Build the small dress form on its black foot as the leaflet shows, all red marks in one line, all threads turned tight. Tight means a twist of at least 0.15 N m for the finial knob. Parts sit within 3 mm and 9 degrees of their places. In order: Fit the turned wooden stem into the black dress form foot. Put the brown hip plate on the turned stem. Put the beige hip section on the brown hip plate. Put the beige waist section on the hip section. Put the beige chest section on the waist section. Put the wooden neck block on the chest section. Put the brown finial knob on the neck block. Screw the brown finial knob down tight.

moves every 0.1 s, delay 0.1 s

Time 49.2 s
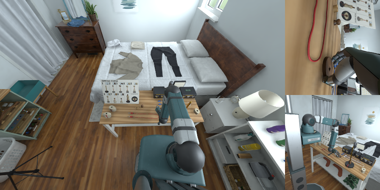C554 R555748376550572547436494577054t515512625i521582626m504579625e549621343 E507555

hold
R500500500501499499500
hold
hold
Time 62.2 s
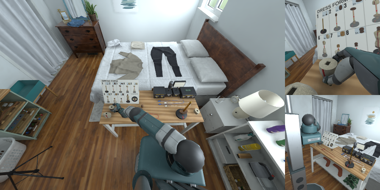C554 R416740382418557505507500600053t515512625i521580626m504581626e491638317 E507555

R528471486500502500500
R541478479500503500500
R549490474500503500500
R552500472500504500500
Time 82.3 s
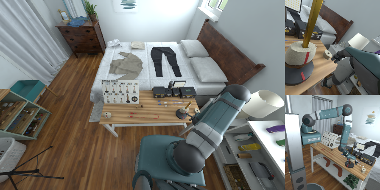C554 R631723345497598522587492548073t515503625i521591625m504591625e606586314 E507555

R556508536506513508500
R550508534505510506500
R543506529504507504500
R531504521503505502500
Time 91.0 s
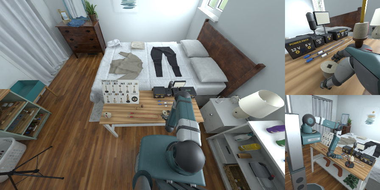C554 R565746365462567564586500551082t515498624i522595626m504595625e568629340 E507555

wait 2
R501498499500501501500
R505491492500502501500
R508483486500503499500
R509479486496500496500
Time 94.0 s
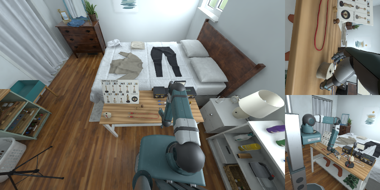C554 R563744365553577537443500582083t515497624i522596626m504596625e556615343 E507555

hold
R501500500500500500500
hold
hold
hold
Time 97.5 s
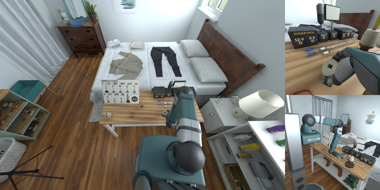C554 R565745366463579550580500560061t515509624i521584626m504584625e568620341 E507555

R501505496519510512500
R500504496516507509500
R500503497510504506500
R500502498505502503500
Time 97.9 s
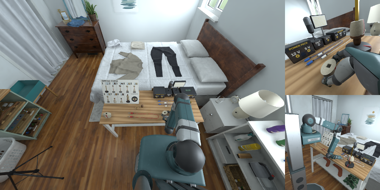C554 R565746365461555574589500546061t516509624i522585626m504585625e568637338 E507555

hold
Rt498505500m500498501
hold
hold
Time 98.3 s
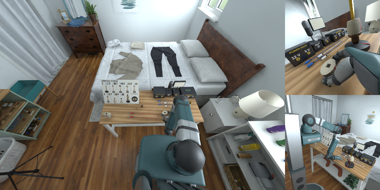C554 R565746365461552576589500545061t516509624i522585626m504585625e568638337 E507555

R500489500496498497500
R501475501492497495500
R504459504491497494500
R507447506491497495500
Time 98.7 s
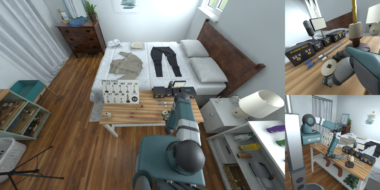C554 R566739365462559571588500547062t514509624i521585626m504585626e569624340 E507555

R513441505494500497500
R519441501498504499500
R524442498500506500500
R526443497500507500500
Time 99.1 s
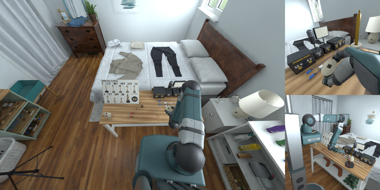C554 R572718366465566567589500546062t514509624i521585626m504585626e573601339 E507555

R527443498500507500500t501505500m500497499
R527443502500506500500
R527443505500506500500
R528445506500506500500
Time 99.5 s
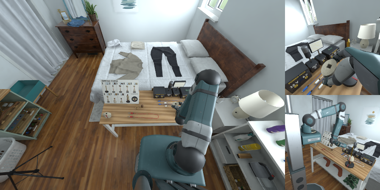C554 R584690366473566570593500536061t514508624i521585626m504585625e577567325 E507555

R535451506500507499500
R544460504501509499500
R547475496501511500500
R545489489500511500500
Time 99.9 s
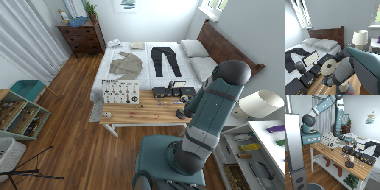C554 R601671368481565573597500525061t515508624i521585626m504585625e579551310 E507555

R533497489500508500500
R520500492500505500500
R509501495
R504501498
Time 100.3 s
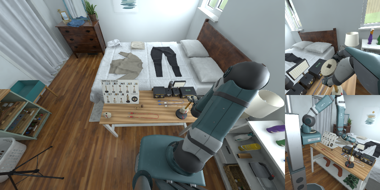C554 R612670364488565575599500515061t515508624i521585626m504585625e582551307 E507555

R501501499500500499500
R501500500
hold
hold
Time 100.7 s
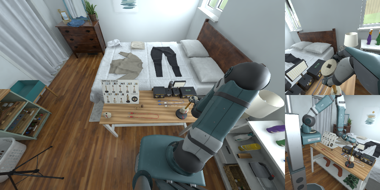C554 R613670363489566575599500515061t515508624i521585626m504585625e583551307 E507555

hold
R500507500499500501500
R500514501499501502500
R500516501
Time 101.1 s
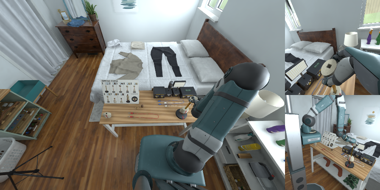C554 R613673363488566574599501514061t515508624i521585626m504585625e584553308 E507555

R500514500
R500512499
R500510500
R500510500
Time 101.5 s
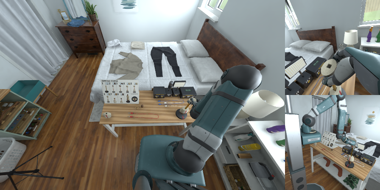C554 R613678363488566574599502514061t515508624i521585626m504585625e586557311 E507555

R500512500
R500518500
R500527500
R500536500
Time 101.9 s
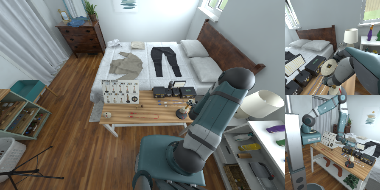C554 R613685363488566574599502514061t515508624i521584626m504585625e589562315 E507555

R500541500
R500541500
R500538499
R501529499
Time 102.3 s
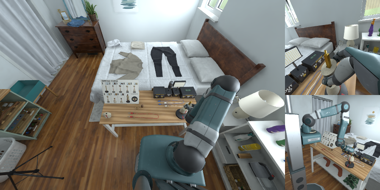C554 R613701364488566574599502514061t515508624i521584626m504585625e594579322 E507555

R501520499
R500513500
R500510500
hold
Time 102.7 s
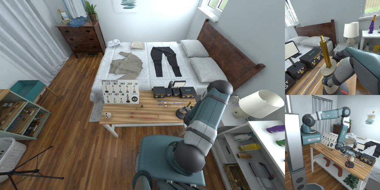C554 R613710364488566574599502514061t515508624i521584626m504585625e596589325 E507555

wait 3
Rt500503500i500499500m500499500
Rt500501500i500500501m500500501
Rt500498500i500502500m500502500
Rt500496500i500504500m500504500
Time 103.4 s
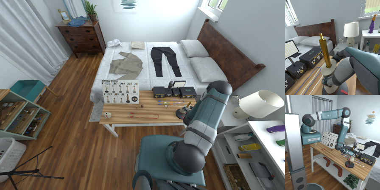C554 R613710363488566574599501514063t515508624i521585626m504585626e596590325 E507555

Rt500491500i500509499m500509499
hold
R500500500t500495500m500505500
Rt500499500
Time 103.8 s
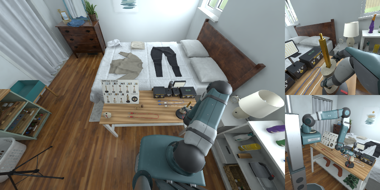C554 R613711363488566574599502514079t515499624i521593625m504593625e596590325 E507555

hold
hold
R500497496
R501491490500502500500
R502483481500503500500
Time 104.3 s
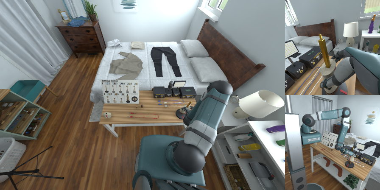C554 R613710362489566574599502514080t515499624i521594625m504594625e596590325 E507555

R502474471500505500500
R488476470500502500500
R462488480501496500500
R443501491501490500500
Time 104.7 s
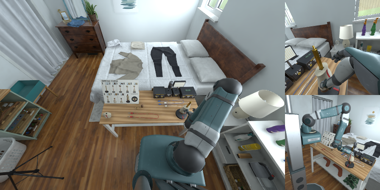C554 R607700351490566575599502512080t515499624i521594625m504594625e596582322 E507555

R435508498501486500500
R433511501501484500500
R433512501501482500500
R432512501501481501500
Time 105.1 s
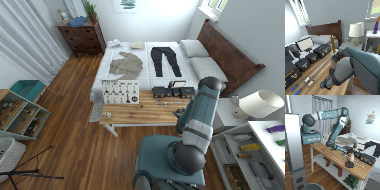C554 R583704350476565572595501531080t515499624i521594625m504594625e586589331 E507555

R432511500501481501500
R433511498501480500500
R433512496500479500500
R433512493500479500500
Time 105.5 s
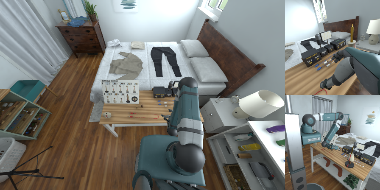C554 R554708349457565563583501556080t515499624i521594625m504594625e566599341 E507555

R434512490500478500500
R434512489500478500500
R434512490500478501500
R433513493501479502500
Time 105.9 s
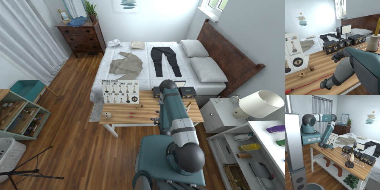C554 R523714344438565544558500581080t515499624i521594625m504594625e533607343 E507555

R433514495501480503500
R433513500501481503500
R432512506501483503500
R432511510501485503500
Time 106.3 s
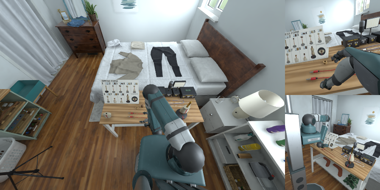C554 R495720344426561527534500594080t515499624i521594625m504594625e510609335 E507555

R433510513501487502500
R433509515500488501500
R433509517500489501500
R434509518500491501500
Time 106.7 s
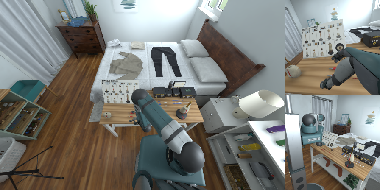C554 R466724350421559513517500599080t515499624i521594625m504594625e496609326 E507555

R434509518500492501500
R434508519500493501500
R435508520500493501500
R441507519500494501500
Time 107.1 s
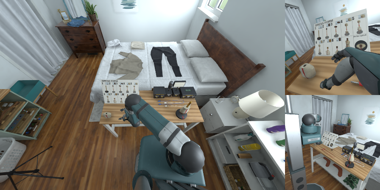C554 R438728357419558504505500600080t515499624i521594625m504594625e488613320 E507555

R451506516500496501500
R465503512500497501500
R480501508
R492500505
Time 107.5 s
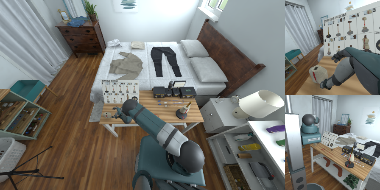C554 R422730362418557500500500600080t515499624i521594625m504594625e485618316 E507555

hold
R500500502
hold
hold
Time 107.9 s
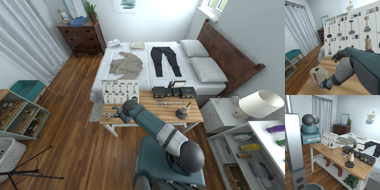C554 R422730362418557500501500600080t515499624i521594625m504594625e485619316 E507555

hold
R491506500500499500500t500501500i500499500m500499500
R481513500500497500500
R474517499500497500500
R473518499500497500500
